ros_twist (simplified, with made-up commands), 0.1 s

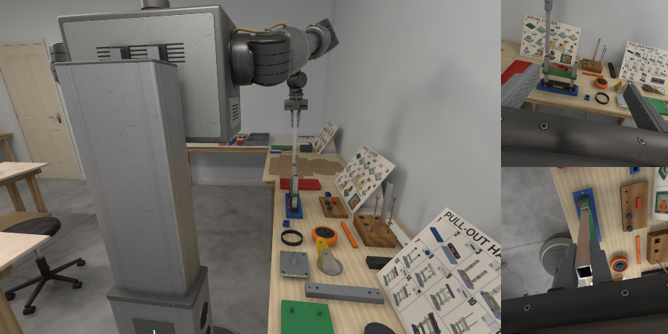R 629 -361 1184, 0 -1 -100, 1 -100 1, 16. L 470 75 1187, 0 -99 -15, -100 0 0, 110. Base. Camera -522 -293 1353, 94 13 -33, 13 -99 -2

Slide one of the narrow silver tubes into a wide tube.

right_twist: {linear: {x: 0.000, y: -0.003, z: -0.031}, angular: {x: 0.00, y: 0.00, z: 0.00}}
right_gripper: {position: 0.000}
left_twist: {linear: {x: 0.000, y: 0.000, z: 0.000}, angular: {x: 0.00, y: 0.00, z: 0.00}}
left_gripper: {position: 0.110}
cmd_vel: {linear: {x: 0.000, y: 0.000}, angular: {z: 0.00}}
